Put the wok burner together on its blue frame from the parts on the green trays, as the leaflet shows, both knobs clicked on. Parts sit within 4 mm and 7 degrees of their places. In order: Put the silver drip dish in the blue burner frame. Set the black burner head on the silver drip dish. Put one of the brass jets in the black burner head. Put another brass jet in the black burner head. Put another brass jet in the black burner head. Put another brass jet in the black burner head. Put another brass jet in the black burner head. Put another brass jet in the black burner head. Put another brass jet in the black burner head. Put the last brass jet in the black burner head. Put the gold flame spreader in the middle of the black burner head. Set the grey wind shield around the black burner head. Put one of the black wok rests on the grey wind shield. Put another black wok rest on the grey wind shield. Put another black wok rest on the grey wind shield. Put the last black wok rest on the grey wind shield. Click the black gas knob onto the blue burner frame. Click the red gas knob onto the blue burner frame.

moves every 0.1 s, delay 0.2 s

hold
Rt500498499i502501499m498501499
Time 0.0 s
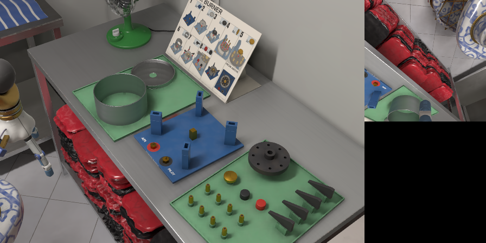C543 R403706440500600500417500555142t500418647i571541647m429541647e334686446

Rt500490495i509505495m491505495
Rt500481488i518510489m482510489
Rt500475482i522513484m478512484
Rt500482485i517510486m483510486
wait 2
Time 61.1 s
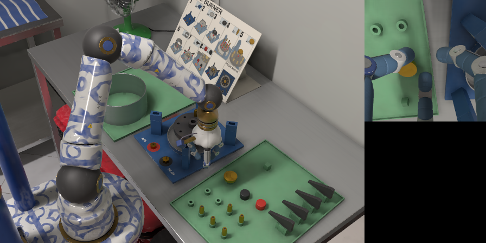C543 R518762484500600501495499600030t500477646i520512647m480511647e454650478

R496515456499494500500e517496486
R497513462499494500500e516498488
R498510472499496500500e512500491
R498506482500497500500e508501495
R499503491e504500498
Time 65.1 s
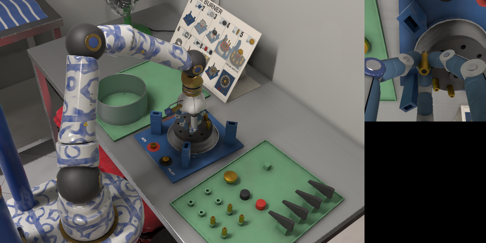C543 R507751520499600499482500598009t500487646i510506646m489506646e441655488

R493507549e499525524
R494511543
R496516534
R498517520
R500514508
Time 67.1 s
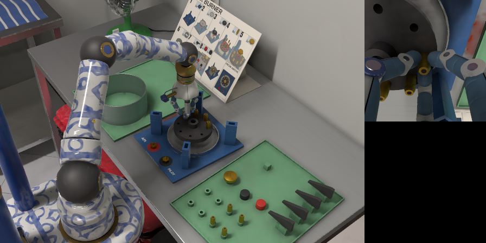C543 R503767549500600500483500598010t500486646i510506646m489506646e444673503

Rt500501500i499500500m501500500
Rt500499500i501500500m499500500
Rt500498500i501500500m498500500
Rt500498500i502501500m498501500
Rt500497500m498501500
Rt500495500i505503500m495503500
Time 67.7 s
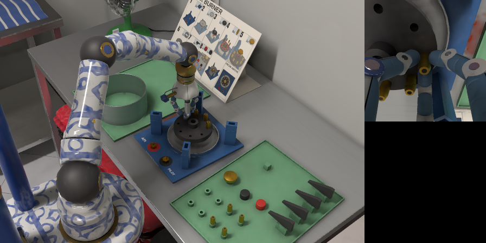C543 R503767549500600500483500598014t500484647i512507647m487507647e444673503

Rt500497500
hold
Rm499501500
hold
hold
R500491499
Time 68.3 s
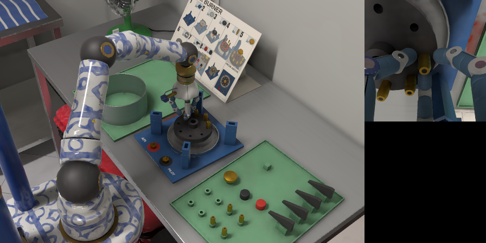C543 R503767549500600500483500598024t500480647i517510647m483510647e444673503

R500482499t500498500i502501500m498502500e496494496
R502478494t500497500i503502500m497502500
R505479488
R510485474
R515492460
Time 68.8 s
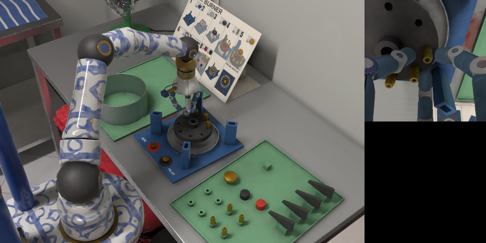C543 R504760547500600500483500598028t500478647i519511647m481511647e443670501

R518496452e505482484
R520497449e506484485
R520497449e509484484
R520498448e511485484
R520502448e513489485
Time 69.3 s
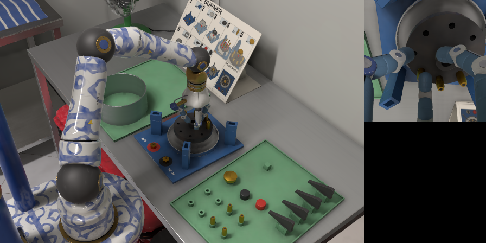C543 R512756524500600501483499598031t500477647i520512647m480512647e445661493

R520506448499501499500e515492487
R519510449e517495489
R519513450e520498491
R519515451e523500492
R519516450e526502491
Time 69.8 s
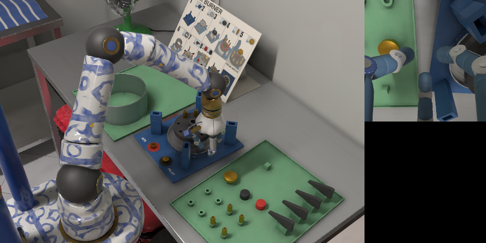C543 R522759497500600501483499599031t500477647i520512647m480512647e453655485

R519516450e527503490
R519515451e528505490
R518514454e527506490
R515513460
R511510470
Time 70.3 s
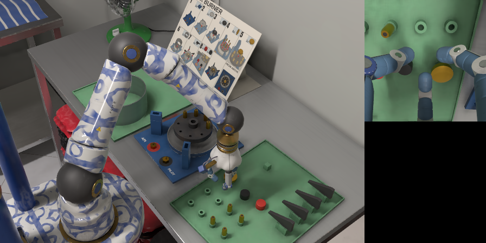C543 R532768470500600501483499599031t500477647i520512647m480512647e467656479

R507506481
R503502491
hold
hold
hold
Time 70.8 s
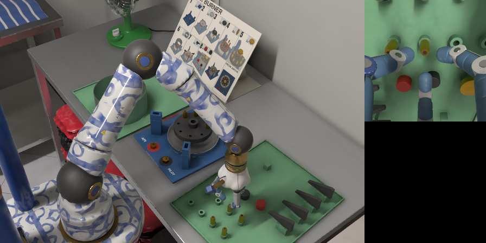C543 R537772459500600500483500599031t500477647i520512647m480512647e476658475

R500506500
R500512500
R500517500
R500519500t500503500i497499500m503498500
R500516500500501500500t500505500i495497500m505497500
R499512500t500505500e506507504
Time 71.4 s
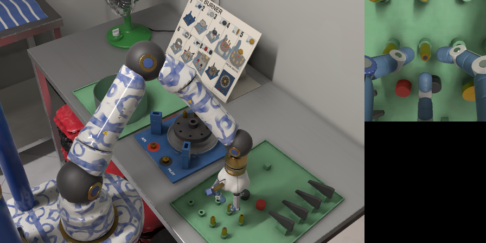C543 R537776459500600500483500599031t500477647i520512647m480512647e478660476

R500506500t500505500i495497500m505497500e503505504
R500502500t500505500i495497500m505497500
Rt500505500i495497500m505497500
Rt500505500i495497500m505497500
Ri497498500m505497500
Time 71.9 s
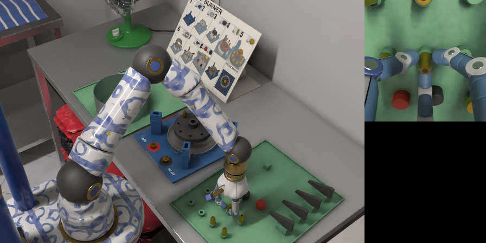C543 R537782459500600500484500599015t500485647i514508647m487508647e481663477

Rt500504498i494497497m506497497
R500499500t500510494i487492491m513492491
R500494500t500516491i480488486m520489486
R500487501500499500500t500516491i480488486m520488486
R498480505500498500500
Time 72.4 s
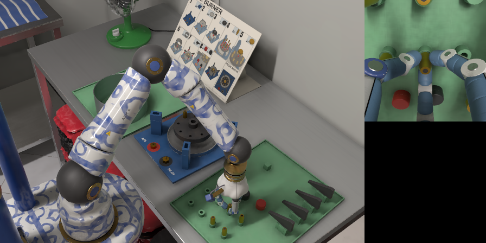C543 R537781459500600500484500599010t500487647i511506647m489506647e480662477

R496476512500496500500
R492479526500490500500m520489487
R489485540500485500500e477493509
R486488549500482500500e476496512
R485488552500481500500e478497510
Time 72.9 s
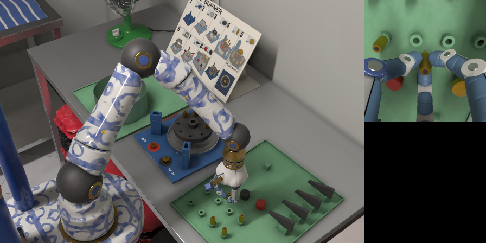C543 R535772464500600500477500597009t500487646i511506646m489506647e474657476

R485488551500481501500e480498509
R485488552500481501500e482499509
R485488552500481500500e484500509
R485488552501481500500e486502508
R485489551501481501500e489504509
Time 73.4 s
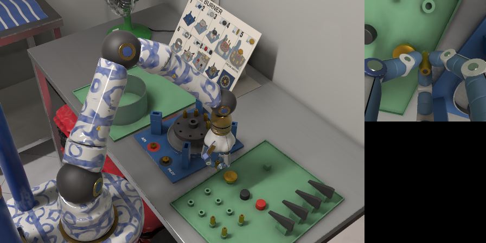C543 R527765494500600499442501582009t500487646i511506646m489506647e460656483

R486489551501481500500e491505510
R486491547501483500500e493506510
R488494540501485500500
R492500528501489500500
R496506516500494500500
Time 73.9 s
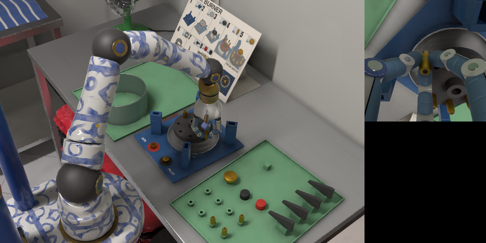C543 R520759519500600500420500560009t500487646i511506646m489506647e456658488

R498506506
hold
R500499499501500500500
hold
R500500500
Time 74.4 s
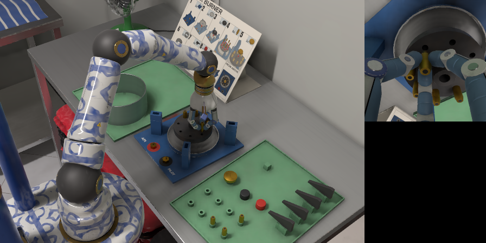C543 R517761527500600499414501551009t500487646i511506646m489506647e455660490

R500504500
R500509499
R500511499
R500510499
R500509499
